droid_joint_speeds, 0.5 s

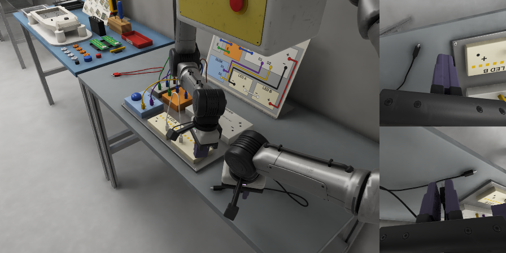R joints -35 50 -88 124 -48 -68 62, -134 -166 127, 20 17 -97, -64 77 1, 11. L joints 3 14 -117 116 3 -101 95, -114 14 112, -11 4 -99, 37 93 -1, 0. Torso joints 608. Base. Camera -530 -473 714, 48 62 -62, 78 -62 -1

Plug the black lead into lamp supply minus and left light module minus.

[0.00, 0.00, 0.00, 0.00, 0.00, 0.00, 0.00, 1.00, 0.05, -0.06, 0.32, -0.11, 0.67, -0.02, -0.30, 0.75, 0.000, 0.000, 0.000, 0.000]
